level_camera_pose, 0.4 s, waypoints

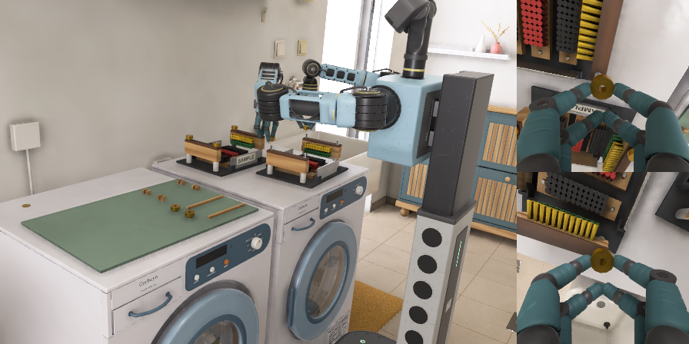R 216 421 1962, 0 100 0, -97 1 24, 20, tips 19 -19 131, 19 18 130, -19 5 126, -19 -6 126. L 50 421 1738, 0 100 0, -39 0 -92, 21, tips 19 18 131, 19 -19 131, -19 -6 127, -19 6 127. Base. Camera 1420, 2 30 95, 100 -6 0
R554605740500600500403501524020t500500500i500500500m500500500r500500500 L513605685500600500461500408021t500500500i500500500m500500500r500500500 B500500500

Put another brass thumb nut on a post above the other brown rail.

R555607742500600500403501525005t500515495i500477490m500492496r500509496 L513607686500600500460500408006t500486495i500526488m500508496r500492496
